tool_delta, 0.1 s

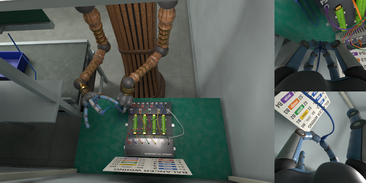R -331 1027 291, 63 4 -78, -2 -100 -7, 4, tips 0 -12 162, 115 0 177, -1 12 161, -116 0 177. L -248 1267 392, -30 87 -39, 93 36 9, 6, tips 0 13 178, 14 0 178, 1 -12 179, -12 0 178. Base. Camera 1466, -9 92 39, 99 10 0

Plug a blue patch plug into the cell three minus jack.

R515479535504509497496t500511491i500500500m499483485r500500500 L506542480492501490494t500484490i477501485m499524484r524498485 B500500500
